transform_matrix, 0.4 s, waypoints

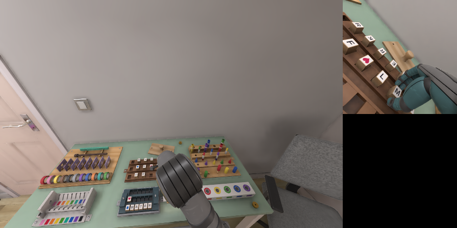R 488 155 37, 0 0 -100, 100 -1 0, 27, tips 13 19 105, 18 59 105, 4 59 105. Base. Camera 29 152 723, 84 -8 -53, -9 -100 0
matrix: 0.013 1.000 -0.002 0.488 1.000 -0.013 -0.003 0.155 -0.003 -0.002 -1.000 0.037; gripper: 0.027; thumb: 0.013 0.019 0.105; index: 0.018 0.059 0.105; middle: 0.004 0.059 0.105
base: 0.000 0.000 0.000

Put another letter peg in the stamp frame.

matrix: 0.014 1.000 -0.001 0.488 1.000 -0.014 -0.003 0.155 -0.003 -0.001 -1.000 0.038; gripper: 0.017; thumb: 0.013 0.024 0.105; index: 0.018 0.055 0.105; middle: 0.004 0.054 0.105
